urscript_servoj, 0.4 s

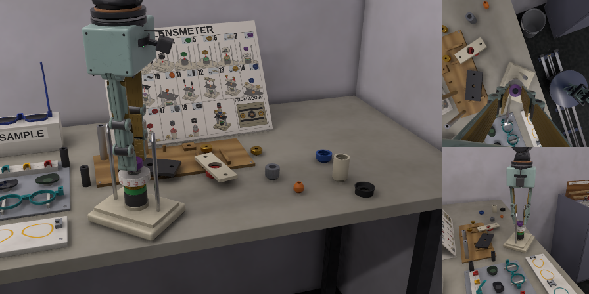R joints -27 36 114 0 29 -98, 647 310 139, 0 0 -100, -82 -57 0, 34. Torso joints 203. Base. Camera 194 -435 547, 61 67 -42, 74 -67 -1
servoj([-0.4650, 0.6366, 1.9972, 0.0020, 0.5068, -1.7166])
rq_move(206)
set_torso([0.203])
set_base([0.000, 0.000, 0.0000])

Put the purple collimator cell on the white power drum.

servoj([-0.4650, 0.6483, 2.0008, 0.0020, 0.4910, -1.7165])
rq_move(255)
set_base([0.000, 0.000, 0.0002])
